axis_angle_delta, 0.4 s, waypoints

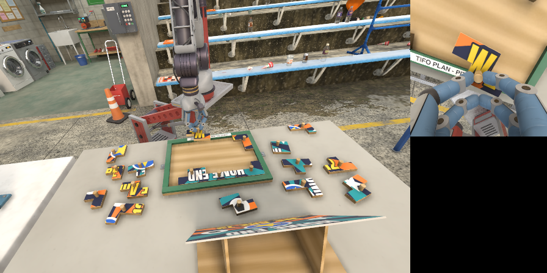R 450 -271 900, 2 -1 -100, -48 -88 0, 8, tips 19 -12 146, 18 12 146, -18 6 144, -18 -6 144. Base. Camera 872 -768 1335, -48 63 -61, 83 55 -8

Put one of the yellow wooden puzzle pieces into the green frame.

position: 8.8 6.4 -0.4; rotation: 0.03 -0.18 0.98 6.1; gripper: 0.0; thumb: 0.0 1.0 -0.4; index: 0.0 -1.5 -0.6; middle: 0.0 -0.9 -0.4; ring: 0.0 0.9 -0.4
base: 0.0 0.0 0.0
